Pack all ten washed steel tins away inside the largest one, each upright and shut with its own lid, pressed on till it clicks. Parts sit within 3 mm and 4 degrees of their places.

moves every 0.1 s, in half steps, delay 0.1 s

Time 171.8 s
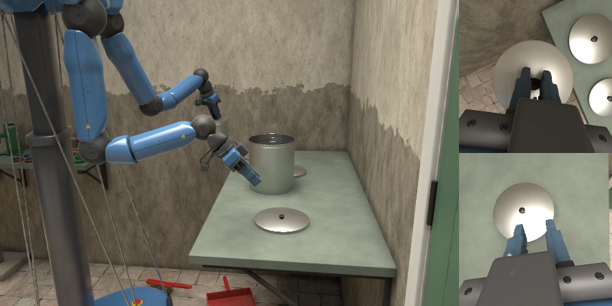C515 R517603537567574504506500400030e399571529 L482592741529591529570500429016e414562666

L548456449502512500500
L556450439500514498500
L561448431500516498500
L564446427500516500500
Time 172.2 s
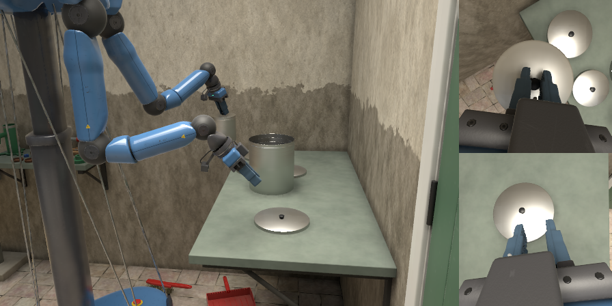C515 R517603537567574504506500400030e399571529 L493584730532591527564500423016e419561665

L561446425500516500500
L559446422500518500500
L558448418500518500500
L555450414500518500500
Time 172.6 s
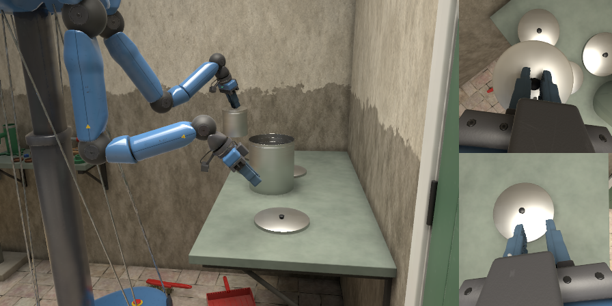C515 R517603537567574504506500400030e399571529 L507574713534591523554501416016e427558662

L553452413500518498500
L550454411500518498500
L548456410500518500500
L543458407500518500500
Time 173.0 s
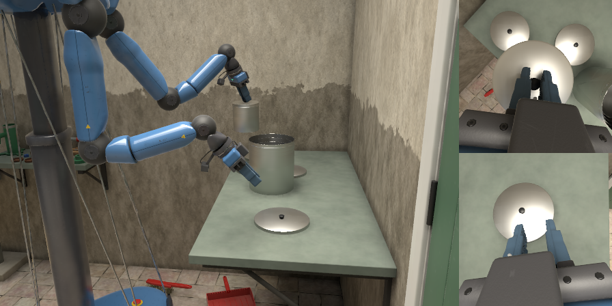C515 R517603537567574504506500400030e399571529 L519564694538591517542500409016e436555657

L543460405500518500500
L538464402500520500500
L535466400500520500500
L533468399498518500500
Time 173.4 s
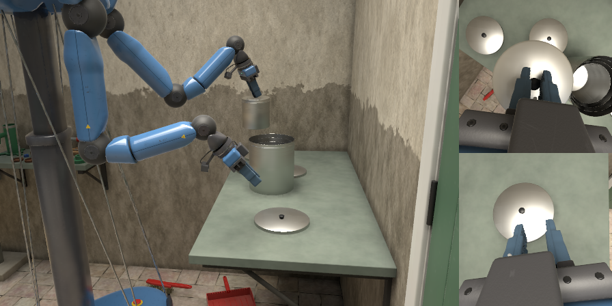C515 R517603536567574504506500400030e399571529 L529557673539591512528501404016e443551650

L531470397498518498500
L524474396500518498500
L521478397500518500500
L518482406500518500500
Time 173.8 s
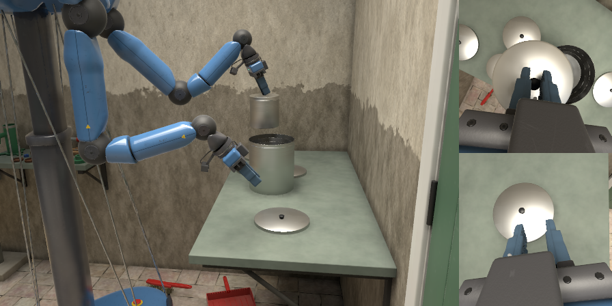C515 R517603536567574504506500400030e399571529 L536552651540591506515500401016e449547642

L513490417500516500500
L508500433500512500500
L505508448500508498500
L501514467500506498500
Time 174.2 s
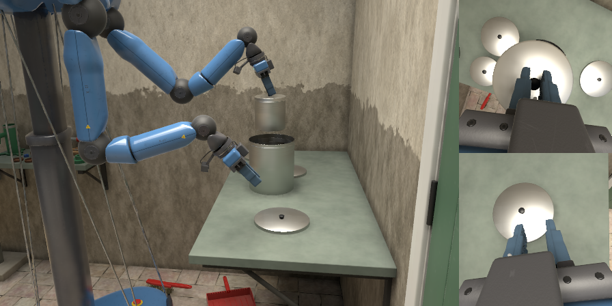C515 R517603536567574504506500400030e399571529 L539551632540592502503500400016e452545634

L499516484
L499508494
hold
hold
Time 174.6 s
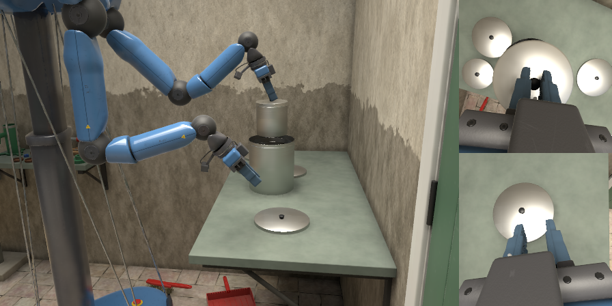C515 R517603536567574504506500400030e399571529 L540555627541591500500500400016e450546632

hold
hold
hold
L496494501
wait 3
L496510499500500502500
L496528499
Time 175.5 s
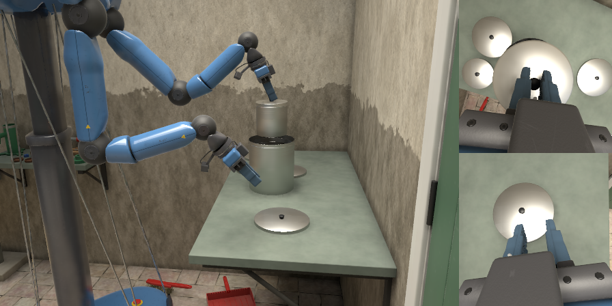C515 R517603536567574504506500400030e399571529 L540555628541591500500500400016e450546632

L498546500
L498554500
L496556501
L498552498
